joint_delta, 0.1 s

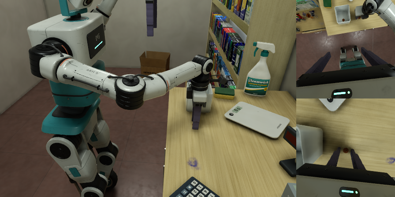R joints 79 19 -79 67 -103 93 -133, 565 -119 14, 0 0 -100, 0 -100 0, 43. L joints 145 14 -107 83 -37 97 -116, 371 39 359, 0 0 -100, 0 -100 0, 128. Torso joints 392. Camera 471 -875 573, -11 85 -51, 99 12 -2

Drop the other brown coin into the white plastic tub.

R497499498497498496498460 L499499500499500500499500
